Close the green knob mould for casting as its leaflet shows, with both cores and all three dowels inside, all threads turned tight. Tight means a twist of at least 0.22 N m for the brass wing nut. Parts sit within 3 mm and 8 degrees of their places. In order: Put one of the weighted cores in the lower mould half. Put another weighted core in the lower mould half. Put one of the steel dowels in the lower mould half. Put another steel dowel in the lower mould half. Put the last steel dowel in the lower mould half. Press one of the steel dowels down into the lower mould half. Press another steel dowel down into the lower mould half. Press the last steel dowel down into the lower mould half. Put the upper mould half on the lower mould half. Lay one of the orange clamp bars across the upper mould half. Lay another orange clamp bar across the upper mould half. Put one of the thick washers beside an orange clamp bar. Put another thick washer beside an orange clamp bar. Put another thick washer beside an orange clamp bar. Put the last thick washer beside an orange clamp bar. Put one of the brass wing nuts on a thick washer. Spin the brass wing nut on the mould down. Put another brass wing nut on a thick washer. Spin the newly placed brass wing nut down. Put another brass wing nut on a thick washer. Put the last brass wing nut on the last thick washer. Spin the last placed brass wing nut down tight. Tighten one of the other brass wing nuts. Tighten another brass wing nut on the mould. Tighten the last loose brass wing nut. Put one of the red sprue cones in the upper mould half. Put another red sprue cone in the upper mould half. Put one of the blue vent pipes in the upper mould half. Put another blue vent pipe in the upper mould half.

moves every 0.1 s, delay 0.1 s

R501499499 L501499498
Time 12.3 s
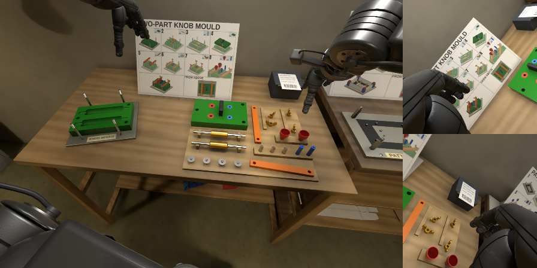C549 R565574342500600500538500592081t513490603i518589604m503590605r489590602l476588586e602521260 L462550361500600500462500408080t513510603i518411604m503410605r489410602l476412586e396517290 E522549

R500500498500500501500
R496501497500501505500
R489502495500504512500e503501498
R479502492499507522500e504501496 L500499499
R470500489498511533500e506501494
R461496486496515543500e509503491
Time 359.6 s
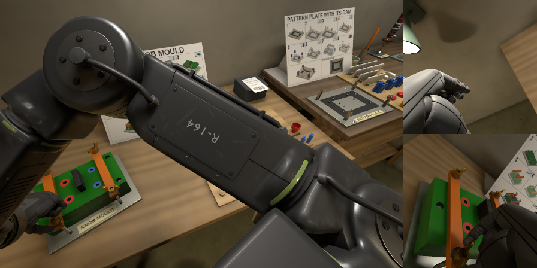C546 R417612290500600501491499600012t506522604i515556605m505536562r492534555l482533550e476530300 L368551261500600500561500421080t513510603i518411604m503410605r489410602l476412586e398517169 E462546

R504499499500460499500t527491498i491513498e520517542
R504497499500450499500t526486498i490518498e528526554
R503494500500452500500t523485498i491519498e530529551
R502490500500468501500t498491501i495512499e522515532
R502485501t487496502i501500501e514499515
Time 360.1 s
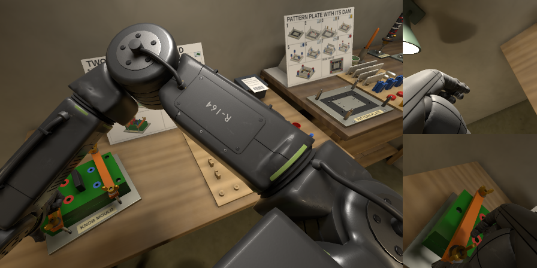C546 R417611290501600501440500580037t533507602i510577604m505536562r492534555l482533550e483536315 L368551261500600500561500421080t513510603i518411604m503410605r489410602l476412586e398517169 E462546

R508475506500496501500t485499502i502496501e513475503
R517469516500503500500t488501501i503495501e520458500
R532472533500506500500t492501500e534455508
R546483547500507500500e546468520
R554493557499507500500e555483530
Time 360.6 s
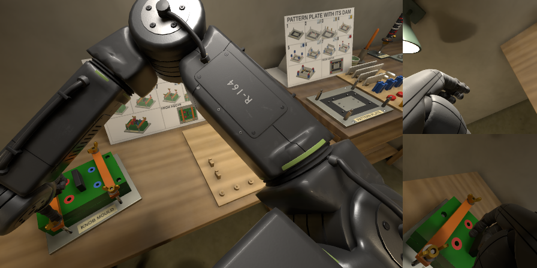C546 R424601297499600501436499577037t514505605i513574605m505536562r492534555l482533550e492526319 L368551261500600500561500421080t513510603i518411604m503410605r489410602l476412586e398517170 E462546

R558500560499507499500e560493533
R559502559500508499500e563498531
R561504557500508499500e566502527
R564504554500508499500e572509525
R566504552500508499500
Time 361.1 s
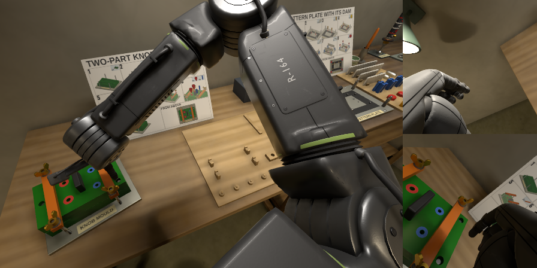C546 R447601320499600500445499583037t513506604i513573605m505536562r492534555l482533550e517522331 L368551261500600500561500421080t513510603i518411604m503410605r489410602l476412586e398518169 E462546

R569504549500507499500
R570504548500507499500
R571504545500507499500e587529501
R571504543500508500500e589539494
R573505541500508499500e589547485
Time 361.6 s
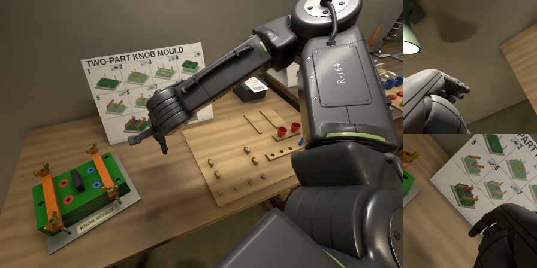C546 R475602341500600500453500588037t513506604i513573605m505536562r492534555l482533550e551529337 L368551261500600500561500421080t513510603i518411604m503410605r489410602l476412586e397518169 E462546

R575505539501508499500e586553475
R576505535501507499500e582555464
R578504532501507499500
R579504530500508499500
R580504529500508499500e555543445
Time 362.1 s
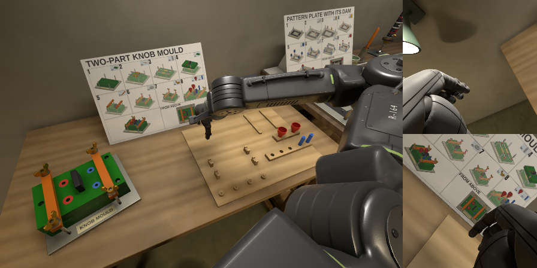C546 R502604354500600500462500592037t513506604i513573605m505536562r492534555l482533550e587550325 L368551261500600500561500421080t513510603i518411604m503410605r489410602l476412586e397518169 E462546

R580504527500508499500e545536444
R581504524500508499500e537530444
R582504521500508499500e529527446
R583504518500508499500e523525448
R583504516501508499500e518522451
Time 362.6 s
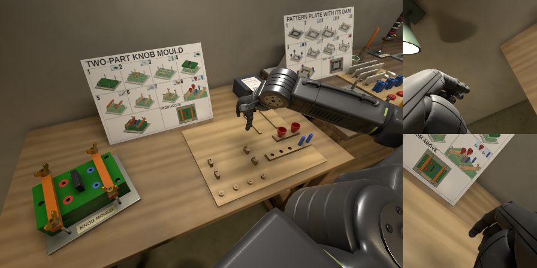C546 R535605366499600499472500596037t513506604i513573605m505536562r492534555l482533550e606566302 L367551261500600500561500421080t513510603i518411604m503410605r489410602l476412586e397517169 E462546

R582505514501507499500e513516458
R576507512500507499500e509511466
R567512510500507499500e506508474
R550517508500508499500e503506483
R533522505500508499500e501505491
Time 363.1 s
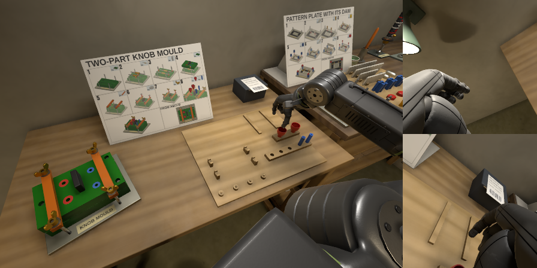C546 R567608372499600500482500598037t513506604i513573605m505536562r492534555l482533550e611573285 L367551261500600500561500421080t513510603i518411604m503410605r489410602l476412586e397517170 E462546

R517517502
hold
hold
hold
hold
hold
